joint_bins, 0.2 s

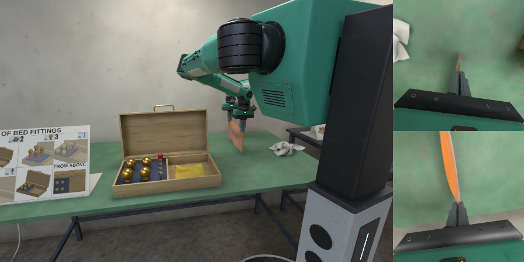R joints 76 20 -93 55 83 -76 51, 753 -176 149, 1 -1 -100, 26 97 -1, 3. L joints 86 0 -112 84 87 -67 72, 519 -111 149, 1 0 -100, 25 97 0, 3. Torso joints 782. Base. Camera -381 568 494, 88 -38 -30, -40 -92 -2

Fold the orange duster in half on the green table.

132 128 129 129 129 122 126 13 132 128 131 131 131 124 132 13 128 128 128 128
